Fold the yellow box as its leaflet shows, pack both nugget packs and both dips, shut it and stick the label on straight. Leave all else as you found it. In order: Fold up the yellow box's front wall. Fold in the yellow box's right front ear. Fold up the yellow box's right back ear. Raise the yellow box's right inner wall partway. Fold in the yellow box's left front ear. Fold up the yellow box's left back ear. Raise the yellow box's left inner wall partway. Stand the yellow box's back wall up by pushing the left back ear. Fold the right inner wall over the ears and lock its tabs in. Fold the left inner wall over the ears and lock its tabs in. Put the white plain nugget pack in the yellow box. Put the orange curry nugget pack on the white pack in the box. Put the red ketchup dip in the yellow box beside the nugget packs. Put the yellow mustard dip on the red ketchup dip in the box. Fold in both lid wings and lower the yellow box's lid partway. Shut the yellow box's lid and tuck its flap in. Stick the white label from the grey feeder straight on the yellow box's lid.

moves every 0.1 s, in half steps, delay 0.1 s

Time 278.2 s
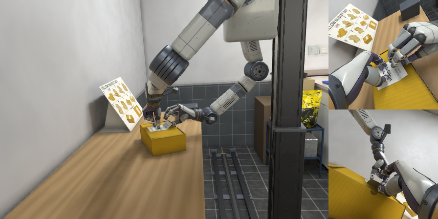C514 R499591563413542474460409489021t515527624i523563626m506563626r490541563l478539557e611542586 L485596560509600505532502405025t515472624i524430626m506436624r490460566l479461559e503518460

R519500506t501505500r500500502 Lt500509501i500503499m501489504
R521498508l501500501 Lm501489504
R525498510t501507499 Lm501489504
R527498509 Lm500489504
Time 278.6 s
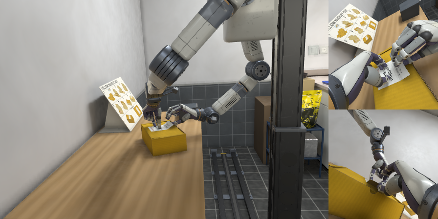C514 R502591564413542474460409489021t516527625i523563626m506563626r490541566l479539559e613541586 L486595560509599505532502405028t516476624i524432625m507434625r490460566l479461559e503518460

R531500511t500507498 Lt498504501
R531500511t500506498
R521500508t500501500 Lt497501500
Rt499498501 Lt496500500m499492503
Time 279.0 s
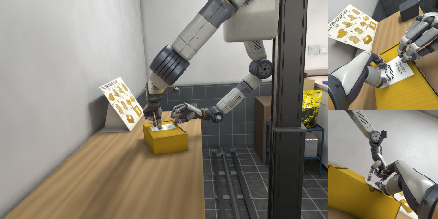C514 R508591566413542474460409489015t516533623i523563626m506563626r490541566l479539559e617540587 L486595560509599505532502405032t517478625i524432625m507431625r490460566l479461559e503518460

Lt496499500
Lt496498500m499493503
Lt496497500
hold
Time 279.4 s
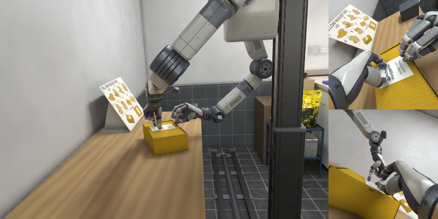C514 R509591566413542474460409489018t515530625i523563626m506563626r490541566l479539559e618539587 L486595560509599505532502405031t516478625i524432625m506431625r490460566l479461559e503518459

Lt497496499m500494503
R494504501 Lt497496499m500495503
R492504501 Lt498496499
Lm499495503
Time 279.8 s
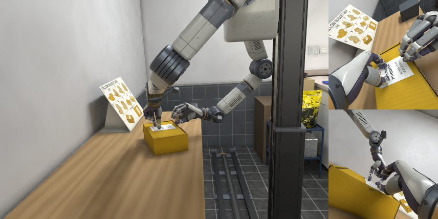C514 R508591566413542474460409489018t515530625i523563626m506563626r490541566l479539559e618540587 L486595560509599505532502405028t513474625i524432625m507431625r490460566l479461559e503518459

Lt500498499
hold
Lt501500500m499495503
R506492522500498496500t500489500i500511500m500511500 L497510490t502501500
R522474556503494492500t500477500i500523500m500523500 L501492494
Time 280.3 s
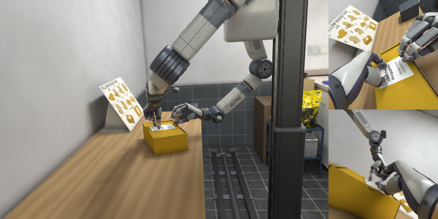C514 R508591566413542473459409489019t515530625i523564626m506564626r490541566l479539559e617540587 L486595560508599506532503405026t513473624i524432625m506432625r490460566l479461559e503518459

R527462586505492487500t500475500i500524500m500521500 L520486502t501501501
R522456600507492485500i500516499m500516499 L548488513m500499501
R504456600505492487500 L554504515m501504498
R486456598505492487500i500502500 L531522509m501505497
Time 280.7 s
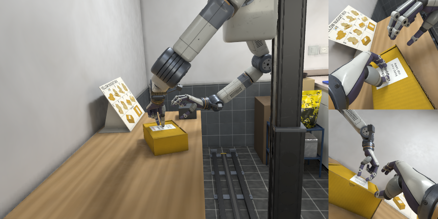C514 R512584584419551471452414483070t515504625i524589625m506589625r490541566l479539559e626534602 L493593561509599504532501405029t514474625i524432625m506427628r490460566l479461559e505519458

R467460596505494487500 L508518501m500504498
R457462597507494487500 L502496500m500502499
R455464595507492487500 L516486502
R457462595507492487500 L537488510
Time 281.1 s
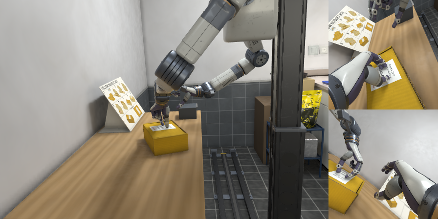C514 R506576604426559469445419477073t515503625i524590625m506591625r490541566l479539559e624527623 L495595562509599504533501405027t514474625i524432625m506432625r490460566l479461559e507522459

R467470576505494489500 L543502512
R484484538 L527520505
L506524501
hold
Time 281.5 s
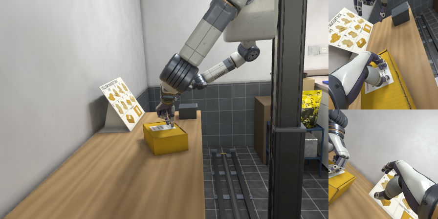C514 R501571616431564467442423473073t515503625i524590626m506591625r490541566l479539559e617520637 L502596564509600504532501405026t514474625i524432625m506433625r490460566l479461559e511525460

hold
Lt501499499m500499501
hold
hold
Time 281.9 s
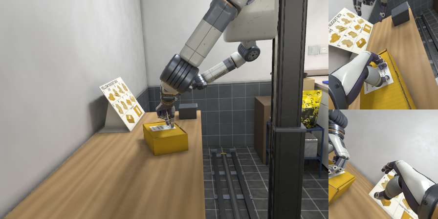C514 R501571616430564468442423473073t515503625i524590626m506591625r490541566l479539559e617520637 L502596564509600504532501405026t515474624i524432625m506434625r490460566l479461559e511525460

hold
Lm500497502
R502500498
Lm500497502
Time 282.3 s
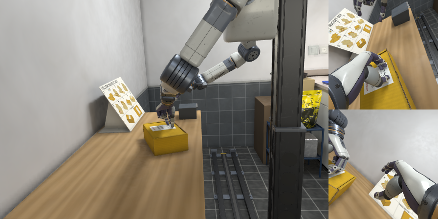C514 R501571615430564468442423473073t515503625i524590626m506591625r490541566l479539559e617520637 L502596564509600505532501405025t515473624i524432625m506434624r490460566l479461559e511525460

hold
Lm500496502
hold
L500506496t500507500i500494500m499488502
L500486496t500519500i500482500m499473501
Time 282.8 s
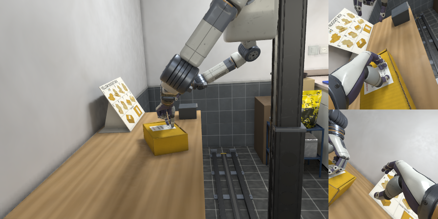C514 R501571615430564468442423473073t515503625i524590626m506591625r490541566l479539559e618520637 L502596564509600505532501405025t515473624i524432625m506434624r490460566l479461559e511525460

L497464490t500522500i500478500m499470501e484482485
L492452461498498500500t500516500m500479499e485474453
L490456423498496502500m501497499e494470422
L488460401498496504500m501504500
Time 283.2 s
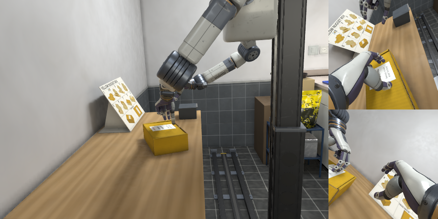C514 R501571616430564468442423473073t515503625i524590626m506591625r490541566l479539559e618520637 L501589559509600503533500406074t515495624i524410625m506403625r490460566l479461559e509522456

L488462397498496504500m500505500
L488466399498496504500m500503500
R500500502 L488472401498496504500
L488474401496496504500
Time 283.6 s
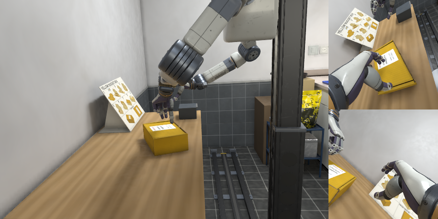C514 R501571615430564468442423473073t515503625i524590626m506591625r490541566l479539559e618520637 L498581537505600503536501407073t515497624i524409625m506409625r490460566l479461559e511514436

L490476397496494504500
L490476395498494504500
L490476395498496504500
L490476397498496504500e529422429
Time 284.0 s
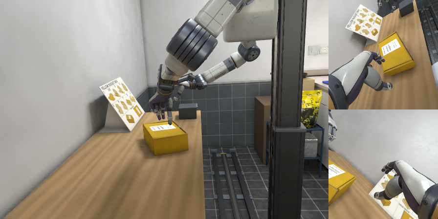C514 R501571616430564468442423473073t515503625i524590626m506591625r490541566l479539559e618520637 L496576516501600501540501408073t515497624i524409625m506409625r490460566l479461559e518503418

L491478404498496502500e532426439
L492486440e523454464
L498496478498498500500e509484487
hold
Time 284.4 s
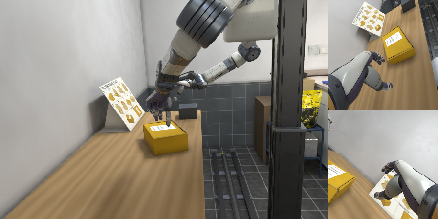C514 R501571615430564468442423473073t515503625i524590626m506591625r490541566l479539559e618520637 L495572500500600501542501409073t515497624i524409625m506409625r490460566l479461559e524490405

hold
hold
L500500500
hold
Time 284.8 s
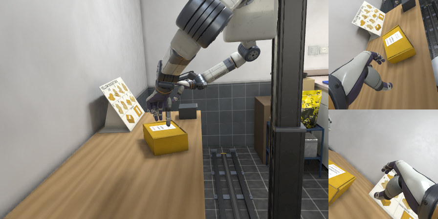C514 R501571616430564468442423473073t515503625i524590626m506591625r490541566l479539559e618520637 L495572500500600500542500409073t515497624i524409625m506409625r490460566l479461559e524489405

hold
hold
R500500500 L500500502
hold
hold
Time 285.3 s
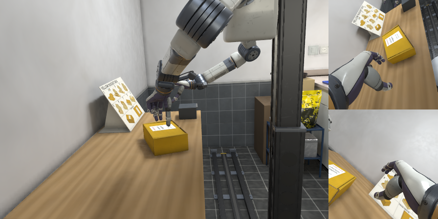C514 R501571615430564468442423473073t515503625i524590626m506591625r490541566l479539559e618520637 L495572500499600500542500409073t515497624i524409625m506409625r490460566l479461559e524489405

hold
hold
hold
hold
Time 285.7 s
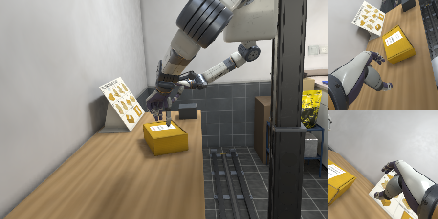C514 R501571615430564468442423473073t515503625i524590626m506591625r490541566l479539559e618520637 L495572500499600500542500409073t515497624i524409625m506409625r490460566l479461559e524490405

hold
hold
hold
hold
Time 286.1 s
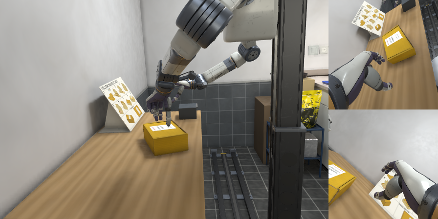C514 R501571615430564468442423473073t515503625i524590626m506591625r490541566l479539559e618520637 L495572500500600500542500409073t515497624i524409625m506409625r490460566l479461559e524490405

done
